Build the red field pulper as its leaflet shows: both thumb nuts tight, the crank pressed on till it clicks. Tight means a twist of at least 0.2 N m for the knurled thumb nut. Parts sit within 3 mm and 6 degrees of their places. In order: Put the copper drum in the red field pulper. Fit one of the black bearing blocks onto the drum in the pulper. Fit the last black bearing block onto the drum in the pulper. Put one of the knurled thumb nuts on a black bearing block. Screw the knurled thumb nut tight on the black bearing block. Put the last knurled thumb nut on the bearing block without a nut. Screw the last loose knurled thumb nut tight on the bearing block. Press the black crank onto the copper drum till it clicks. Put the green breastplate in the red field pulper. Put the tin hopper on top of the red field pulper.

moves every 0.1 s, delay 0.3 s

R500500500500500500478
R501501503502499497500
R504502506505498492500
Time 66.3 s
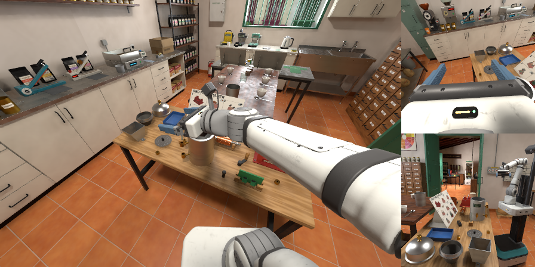C542 R481563346420528552555503583110e551522229

R508505514511496484500
R512508521518493475500
R516511529522489467500
R519513533525485461500
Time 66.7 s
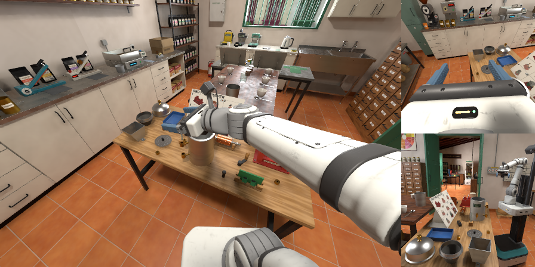C542 R482564348421532552553494584093e551522229

R521513535525481458500
R522513536523479458500
R522513536521476458500
R522513535519473458500
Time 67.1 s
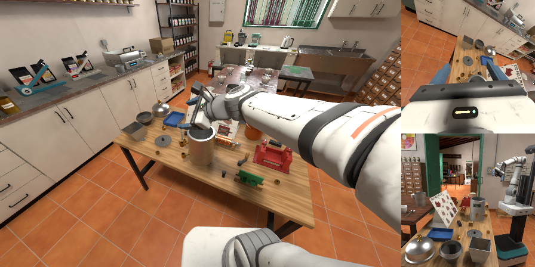C542 R489569360433552553521445581088e547519238

R522512535516471458500
R522512535513469459500
R522512535510467460500
R523512534507465461500
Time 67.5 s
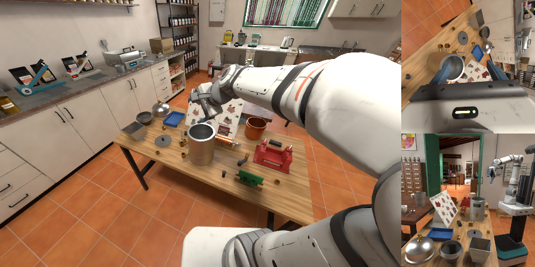C542 R499574375453572550454431556088e544516254

R525514532505464463500
R528517530502463466500
R533522526500464472500
R538528522499465478500
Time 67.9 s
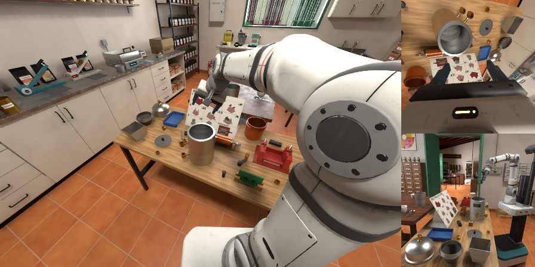C542 R508580390477587543405469511088e540515272

R544533518499465482500
R547537515499465486500
R547539514499466488500
R545540513499467489500
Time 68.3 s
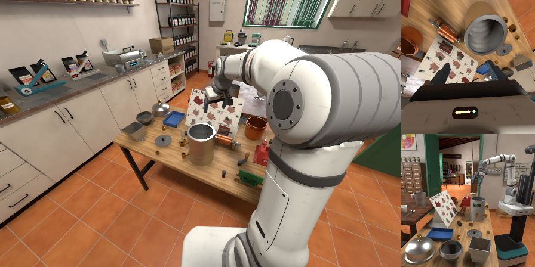C542 R523590401491593535409507459088e538518287

R538543514499472491500
R528548515499479493500
R515553516500487495500
R504557516500494498500
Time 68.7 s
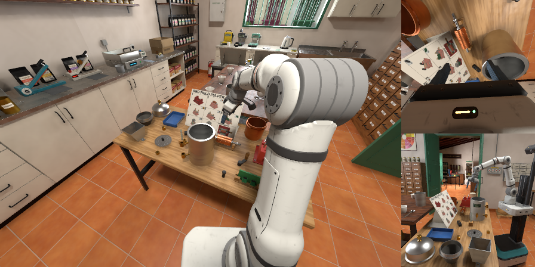C542 R543607407491595529441519421088e543522300

R498557515500498499500
R496555515
R495547512
R496537510
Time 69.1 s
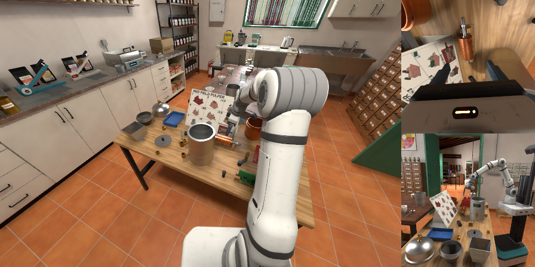C542 R548630414492596526456520412088e546529314

R498526507
R499516504
R499508502
hold
